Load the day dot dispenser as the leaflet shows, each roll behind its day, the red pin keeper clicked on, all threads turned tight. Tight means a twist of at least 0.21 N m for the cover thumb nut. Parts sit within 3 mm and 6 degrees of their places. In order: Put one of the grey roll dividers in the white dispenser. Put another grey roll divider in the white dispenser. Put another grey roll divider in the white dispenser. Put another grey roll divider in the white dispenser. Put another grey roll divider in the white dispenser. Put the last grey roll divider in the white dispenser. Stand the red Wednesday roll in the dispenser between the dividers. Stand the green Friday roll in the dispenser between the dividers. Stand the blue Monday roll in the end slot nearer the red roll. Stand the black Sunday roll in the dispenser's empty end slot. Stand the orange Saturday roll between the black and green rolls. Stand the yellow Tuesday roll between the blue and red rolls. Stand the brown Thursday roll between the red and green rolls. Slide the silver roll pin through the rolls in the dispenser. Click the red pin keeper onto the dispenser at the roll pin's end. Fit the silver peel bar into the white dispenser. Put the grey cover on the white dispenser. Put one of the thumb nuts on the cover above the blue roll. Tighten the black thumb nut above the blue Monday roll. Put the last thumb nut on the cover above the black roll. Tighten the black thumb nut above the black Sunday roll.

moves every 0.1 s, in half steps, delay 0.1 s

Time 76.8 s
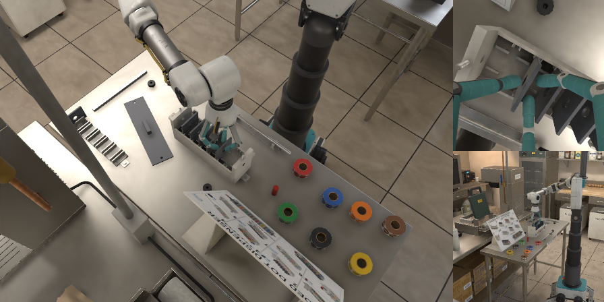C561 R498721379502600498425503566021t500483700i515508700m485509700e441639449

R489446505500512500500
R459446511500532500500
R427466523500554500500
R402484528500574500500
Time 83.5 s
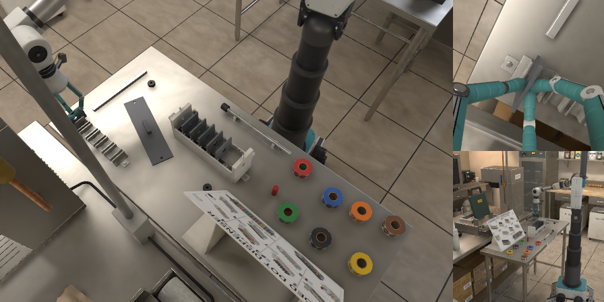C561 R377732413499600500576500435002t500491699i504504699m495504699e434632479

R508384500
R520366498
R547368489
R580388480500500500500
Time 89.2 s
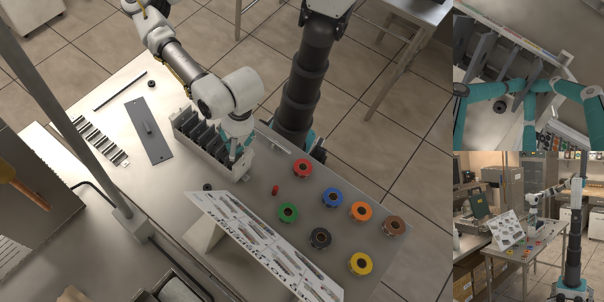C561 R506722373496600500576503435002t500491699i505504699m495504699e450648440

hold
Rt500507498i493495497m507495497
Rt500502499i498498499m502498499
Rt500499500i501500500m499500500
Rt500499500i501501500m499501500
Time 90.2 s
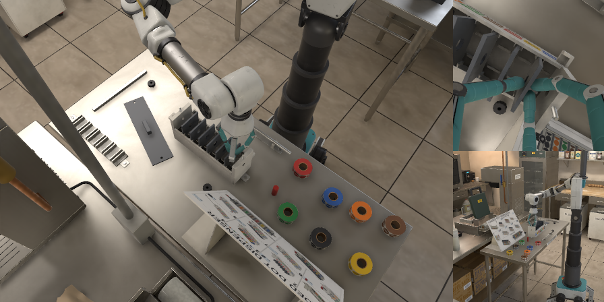C561 R506722373496600500576503435015t500484700i510507699m490507700e450648440

Rt500499500i504501500
hold
hold
R504494499
R504474499
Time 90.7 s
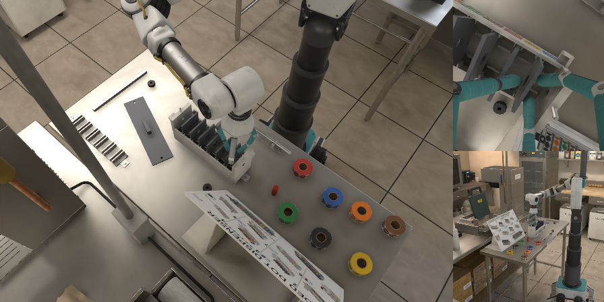C561 R506722373496600500576503435024t500482700i516509699m484510700e450648440

R504450499
R502422500
R502408502
R502414502e489460486
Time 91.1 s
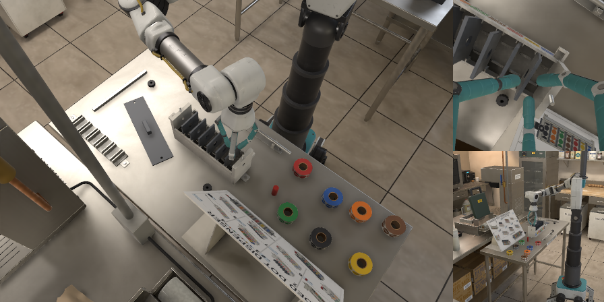C561 R506710373496600500576502435024t500482700i516509699m484510700e449644438

R504432501
R504458501
hold
hold
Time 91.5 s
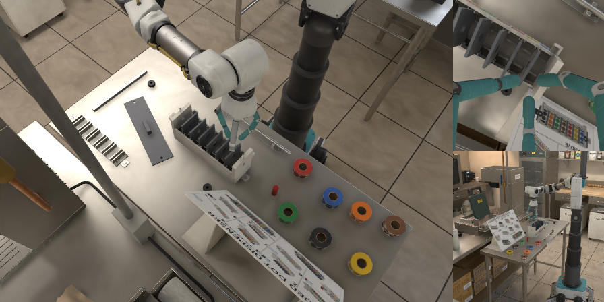C561 R506702373496600500576502435024t500482700i516509699m484510700e448640436

hold
hold
B500503500
B501512500
B501524500
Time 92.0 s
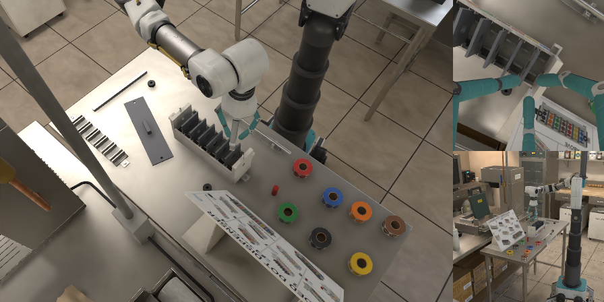C561 R506702372497600500576502435024t500482700i516509699m484510700e449640435

B502536500
B503547500
B503555500
B503561501
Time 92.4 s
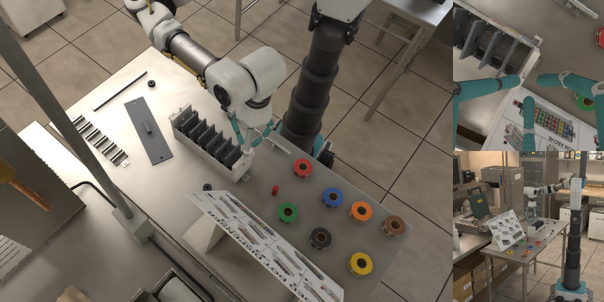C561 R520702364497600500576502435024t500482700i516509699m484510700e467640423

B504564501
B504564500
B504562500
B504558500
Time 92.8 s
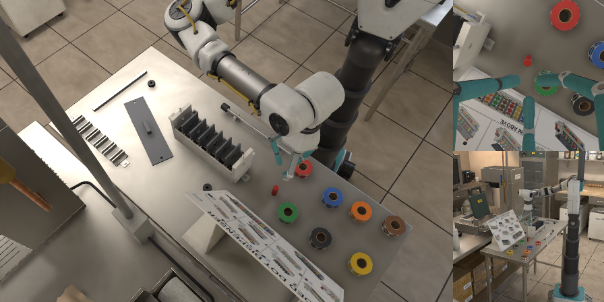C561 R545702348496600500576503435024t500482700i516509699m484510700e489640409

B503552500
B502544501
B502534501
B502523500
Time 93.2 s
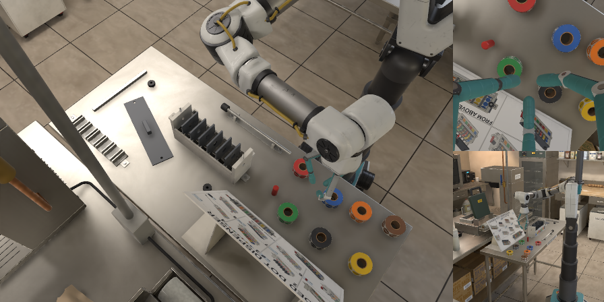C561 R563702337496600500576503436024t500482700i516509699m484510700e505640400

hold
hold
hold
hold
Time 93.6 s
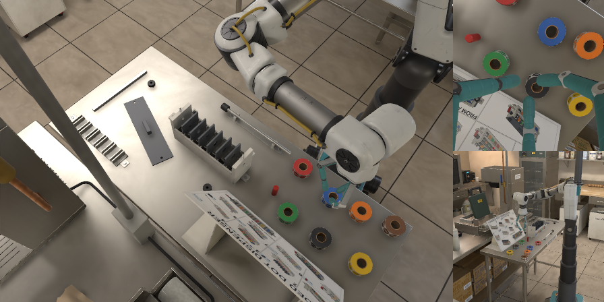C561 R566702335496600500576503435024t500482700i516509699m484510700e506640400

hold
hold
hold
hold
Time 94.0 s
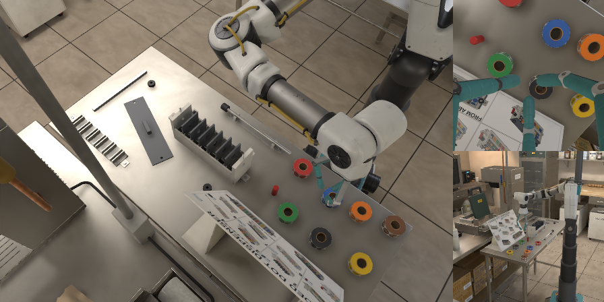C561 R565702335497600500576502435024t500482700i516509699m484510700e507640398

hold
hold
hold
R500506510503476497500t500495500i504502500m496502500
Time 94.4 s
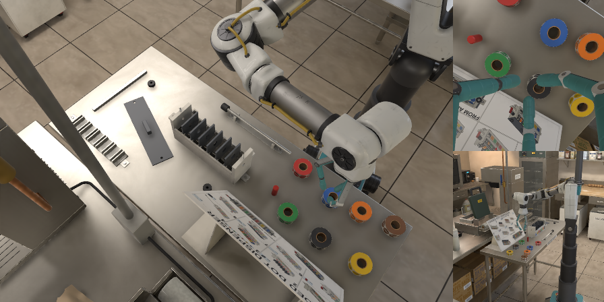C561 R565702335496600500576503435024t500482700i516509699m484510700e507640398

R499514521505448497500t500490500i509505500m491505500
R497522531509420494500t500485500i513507500m487507500
R496526538511406493500t500484500i515509500m485508500
R497528540513398493500t500483500i515509500m485508500
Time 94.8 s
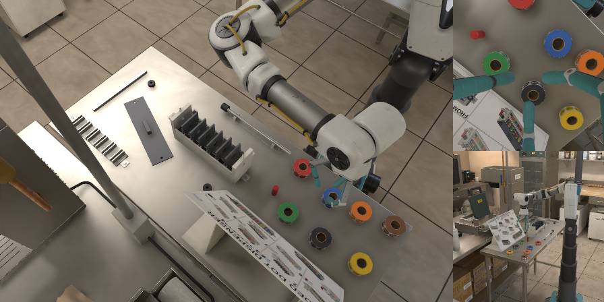C561 R565704339499600503593502463050t500468700i527515700m473516700e505639401

R497530542513396493500
R497530542512394491500
R497530542512394491500
R497530542512394491500
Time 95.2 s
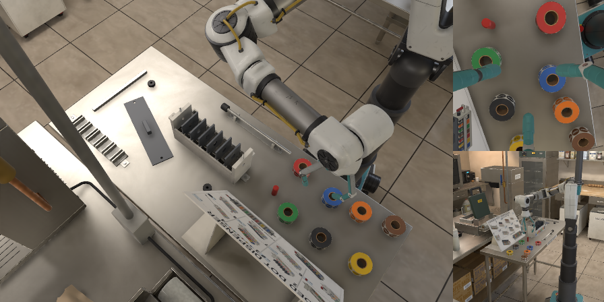C561 R564710346500600510597498526077t500454700i539523699m461522700e503638404

R499530541512394491500
R499530541512394491500
R499530541512394491500
R499530541511394493500e494488501
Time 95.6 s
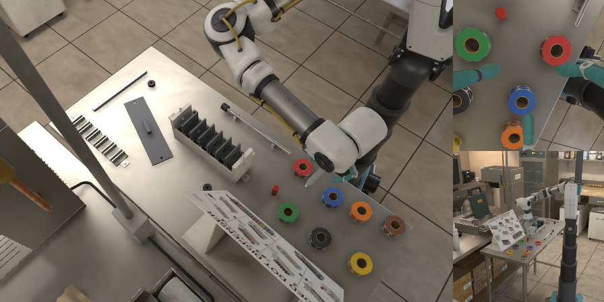C561 R563716354497599516562489578078t500454700i539523699m461522700e503638405

R499530541511394493500
R499528541513394493500
R500528543513394493500
R500530543512394491500
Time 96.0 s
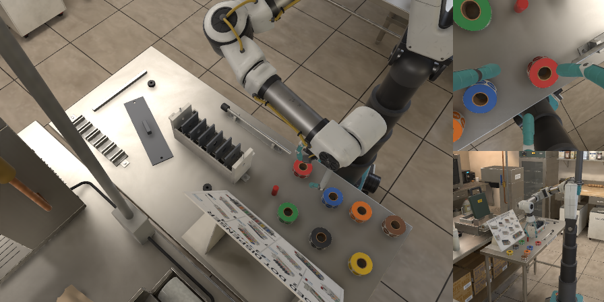C561 R562721361490598519502482598078t500454700i539523699m461522700e502636404

R500530543512396491500
R499528541513402493500
R498526537511412493500
R500528527507436494500
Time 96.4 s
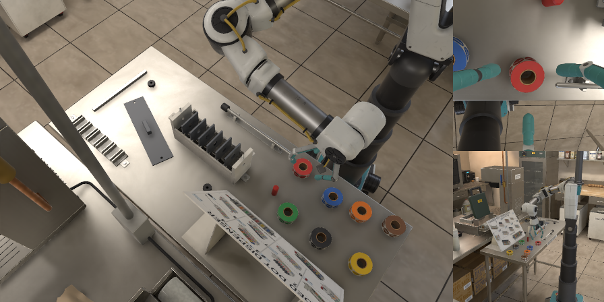C561 R561727368484597517444476579078t500454700i539523699m461522700e502635404

R502530518503460497500
R502522510502482500500
hold
hold
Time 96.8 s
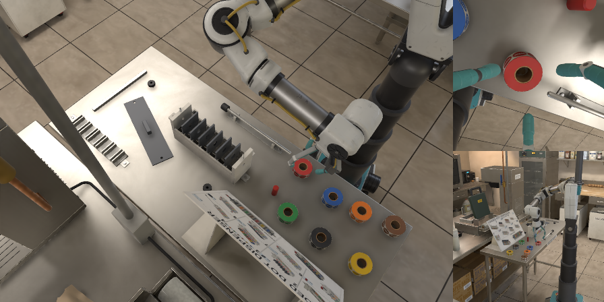C561 R561731371481597516426476563078t500454700i539523699m461522700e502636405

hold
R502520500
R502540498
R502556498
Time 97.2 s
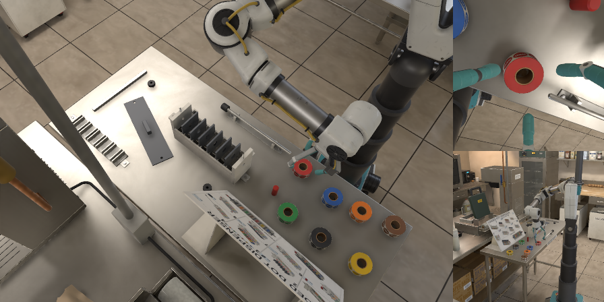C561 R561735371481597516426476563078t500454700i539523699m461522700e503638405

R502552500
R502536502
hold
hold
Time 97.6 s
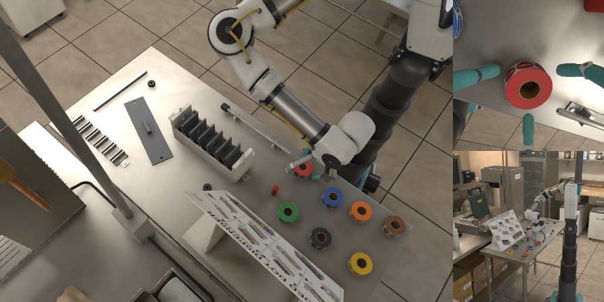C561 R561742371482597516426476563077t500455700i539523699m461522700e504641405

Rt500499500
hold
Rt500503500i498499500m503499500
Rt500508500i493496500m507496500
Rt500512500i490494500m511494500
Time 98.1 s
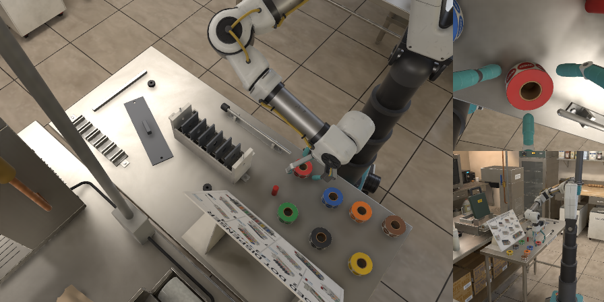C561 R561742371482597515426476563074t500457699i538522699m463522700e504641405

Rt500512500i490494500m510494500
Rt500503499i496498499m504497499
Rt500506499i491495498m509495498
Rt500510497i486492496m514492496
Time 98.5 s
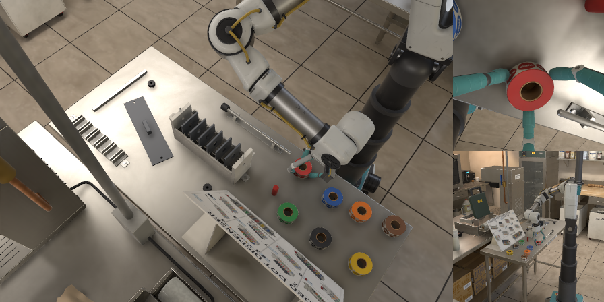C561 R561742371481597516426476563056t500466699i530518699m470517700e504641405

Rt500511498
hold
Ri487492497
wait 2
R502484502495500495500e484482518
